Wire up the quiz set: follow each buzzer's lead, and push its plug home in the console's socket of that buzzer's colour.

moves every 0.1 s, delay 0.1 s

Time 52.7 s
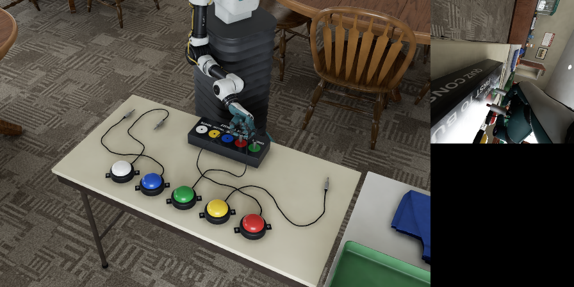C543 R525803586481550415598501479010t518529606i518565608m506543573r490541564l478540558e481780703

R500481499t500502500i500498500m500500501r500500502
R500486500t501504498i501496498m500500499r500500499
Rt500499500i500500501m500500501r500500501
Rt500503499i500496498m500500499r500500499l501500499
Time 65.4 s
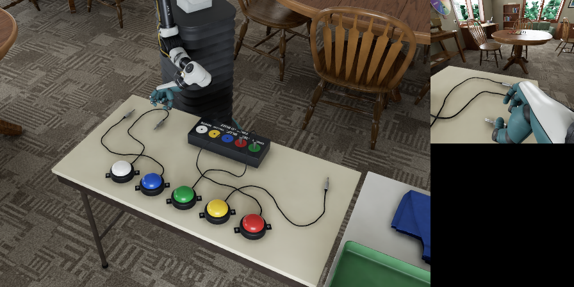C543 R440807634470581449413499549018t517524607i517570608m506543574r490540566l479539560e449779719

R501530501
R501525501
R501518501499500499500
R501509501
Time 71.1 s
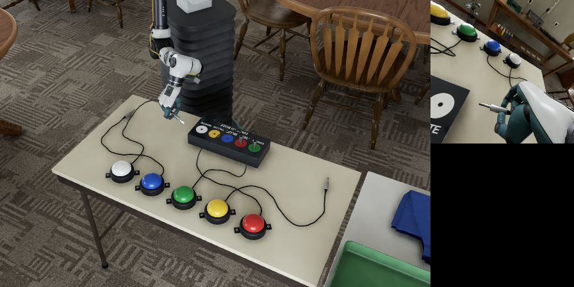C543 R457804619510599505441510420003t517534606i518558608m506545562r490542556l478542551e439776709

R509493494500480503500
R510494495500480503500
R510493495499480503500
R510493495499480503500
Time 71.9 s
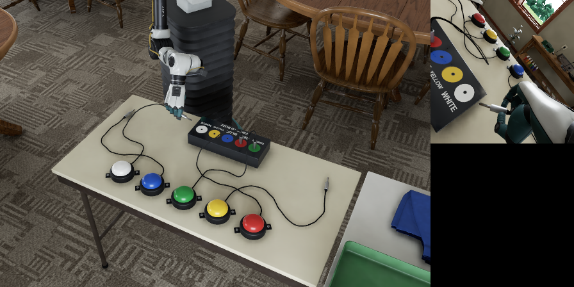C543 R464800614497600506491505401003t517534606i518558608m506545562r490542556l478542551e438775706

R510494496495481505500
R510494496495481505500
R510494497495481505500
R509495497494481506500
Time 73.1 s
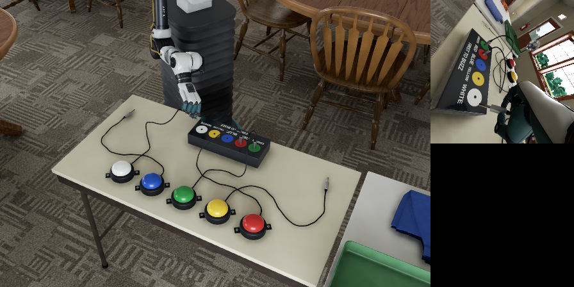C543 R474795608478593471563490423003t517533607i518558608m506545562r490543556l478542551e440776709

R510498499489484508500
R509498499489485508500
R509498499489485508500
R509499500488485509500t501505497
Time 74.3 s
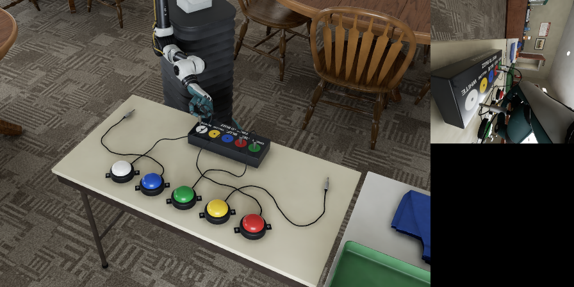C543 R484795605481557420596496474003t517534606i518558608m506545562r490543556l478542551e442779721

R506506506494496504500
R505505505497498502500
hold
hold
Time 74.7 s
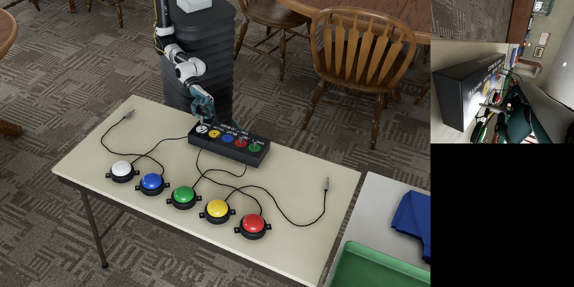C543 R486798607482550415598499479003t517534606i518558608m506545562r490543556l478542551e443780724

R501498501
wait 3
R500501501501500498500
R498504501502500496500
R498505501502500496500
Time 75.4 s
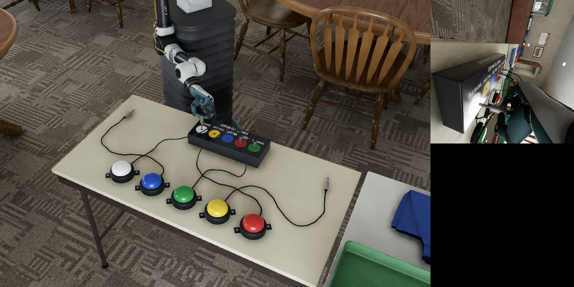C543 R486798607483551416598498479003t517534606i518558608m506545562r490543556l478542551e443780725

R499504500
R501503500
R501503501
R501503501
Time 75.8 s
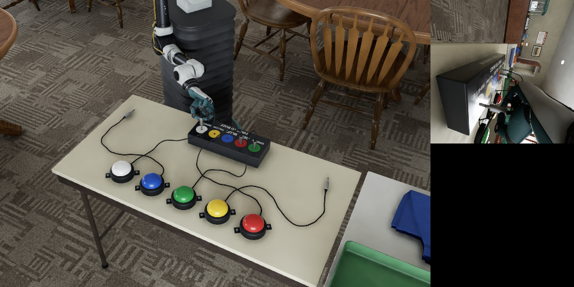C543 R485800607485553416598495479003t517534606i518558608m506545562r490543556l478542551e441780724

R500503501
hold
hold
R501498501
hold
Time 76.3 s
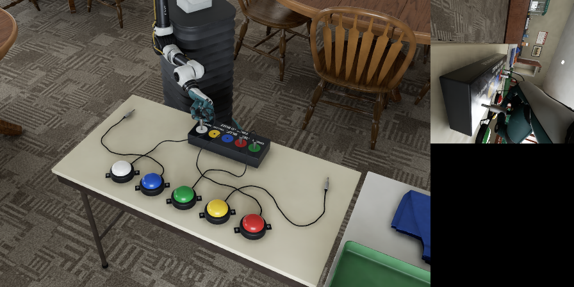C543 R485802607485553416598495479003t517534606i518558608m506545562r490543556l478542551e441780724

hold
hold
R501501501t501506497i501494497
R500503501
R500505501
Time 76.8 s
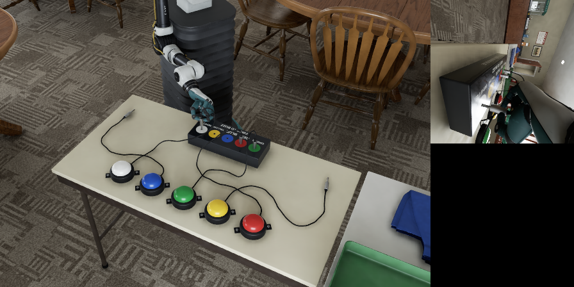C543 R486802607485553416598495479003t517534606i518558608m506545562r490543556l478542551e441780725

R500505501
R501506501
R501506501t501507497i501492496
R500506501t502509496i502491495
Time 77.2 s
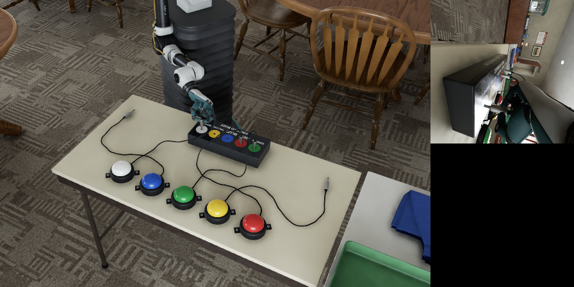C543 R486803607485552416598495479003t517534606i518558608m506545562r490543556l478542551e441780725

Rt502509496
Rt502506497i501494496m500499503r500499502l500499501
Rt501500500i500501499m500498507r500499504l501499503
R501502500t501495502i499506500m500500508r500497507l501498507
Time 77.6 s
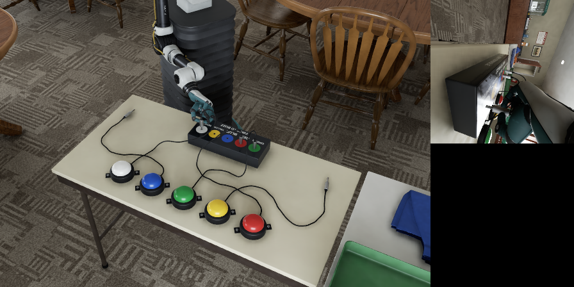C543 R485804607485552416598495479002t517534606i518559608m506544564r490542557l478541551e441780725

Ri499506500m500501506r500498507l500499504
R501499500t500496500i499505500m500501504
Ri500502500l500500502
Rt500500499m500500502r500500502
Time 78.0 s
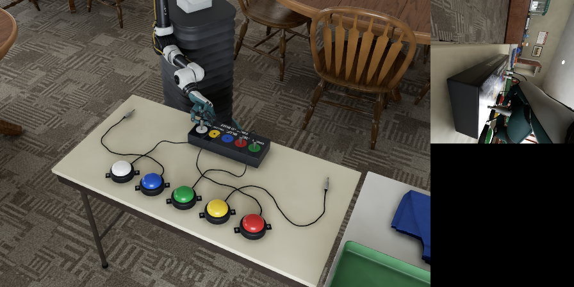C543 R485805607485553416598495479011t517529607i517565608m506544572r490540565l478540556e441780725

R500497501i500499500
R500491500l500500501
R500484499m500499501l501499501
R500480497t500504499i500497499m500499500r500500499
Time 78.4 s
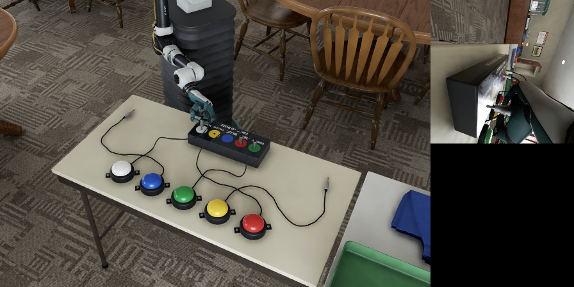C543 R485804607485553416598495479010t517529606i518565608m506544573r490540566l478540559e441780725

R500480498t500501500i500499500m500500501r500501500
R500487499t501505498i501495498m500500499r500500499l500500499
R500493500t500499500i500500501m500500501r500500501l500500501
Rt501503499i501496499m500500499r500500499l500500499
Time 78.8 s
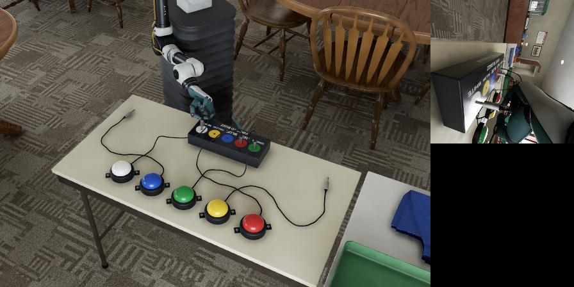C543 R485798606485553416598495479005t518533605i518561607m506543573r490540566l479539559e440780723

Rt499502501i500496501m500500501r500500501l500500501
Rr500501500
Rt499503501i500496501r500500501
Rt500503500i500495500
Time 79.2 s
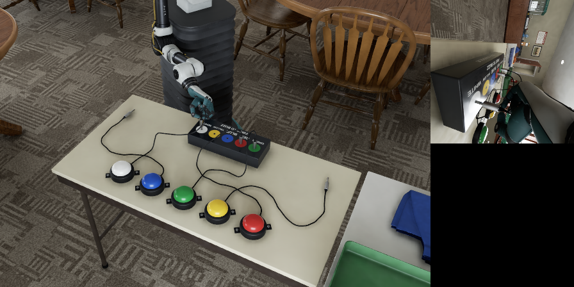C543 R485798606485553416598495479001t517534606i518558608m506543574r490540566l478539560e440780723

Ri501495500
Rt500498500i500499500r500500499
Rt501504498i501495497m500500499r500500498l500500499
Rt501509495i502490494m500500497r500500497l501500497
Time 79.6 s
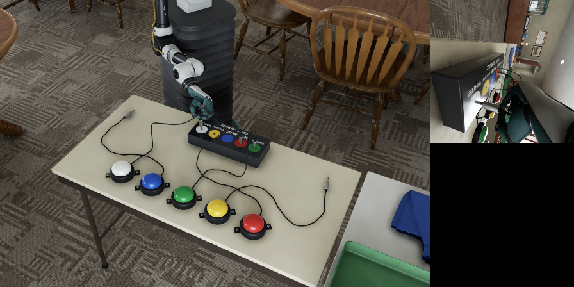C543 R485798606485553416598495479000t517535607i519555609m506543574r490540566l478539560e440780723

R501499501t502513493i503488492r500500497
R501503501m500500497r500500497l501501497
R501508501i503488492m500500497r500500497
R500511501m500500497r500500497l501500498
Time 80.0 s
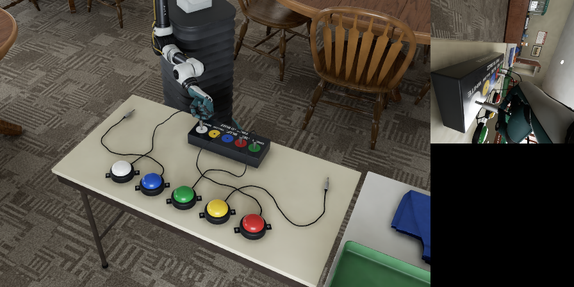C543 R485798606485552416598495479000t517537606i519554608m506543571r490540563l479540556e440780723

R500514501m500500497r500500497l500500498
R500518501i503487492m500500497l500500498
R500520501m500500497r500501497l500500498
R499522500
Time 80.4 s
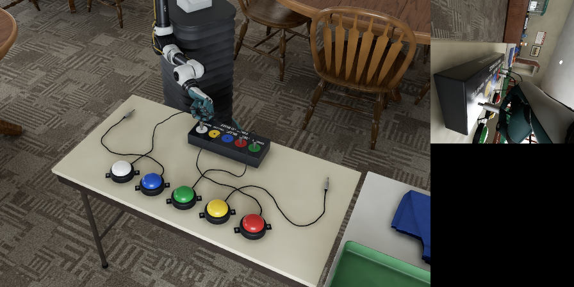C543 R485800606485552416598494479000t516537605i519555608m507543567r490540559l479540554e441780723

R499523500m500500497r500501498l500501498
R499523500
hold
Rm500502499r499501499l500501499
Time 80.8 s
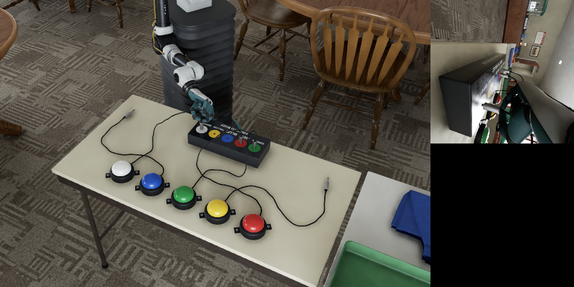C543 R485803607485552416598494479000t516536605i519555608m507543563r490541557l478541552e441780724

hold
hold
R500505500501500501500t501506498i501493497m500499500
R500498501500500500500t500499500i500499500r501500500
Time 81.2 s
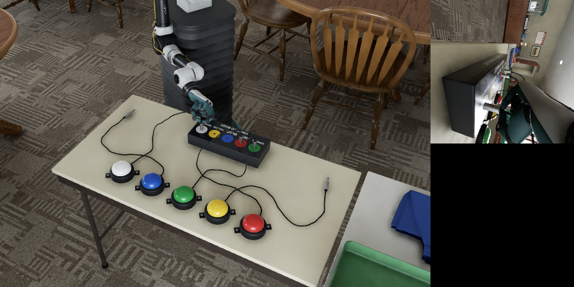C543 R486803607485552416598494479000t516536605i519555608m507545563r490542556l478542551e441780724

R501496501t500498500i500502500
R500495501500500500500t500495500i500504500
R500493507502500499500t500491501i499512500m500499503r500499502l500499502
R499494513506499497500t501493502m500499506r499499506l501498503
